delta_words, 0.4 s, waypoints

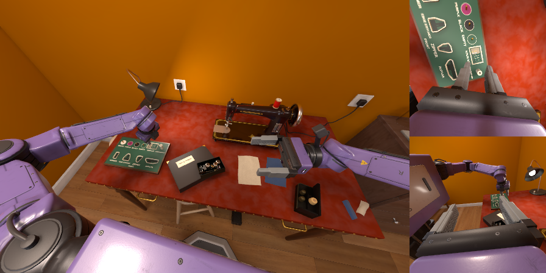R 155 362 226, -100 7 4, 4 -1 100, 94. L -269 576 455, -20 94 28, 51 -14 85, 34. Base. Camera 694, 0 78 63, 100 0 0

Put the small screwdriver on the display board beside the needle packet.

R right 0 tipaway 0 L right 72 up 2 near 42 tipaway 8 cw 31 tipright 5 B500500500
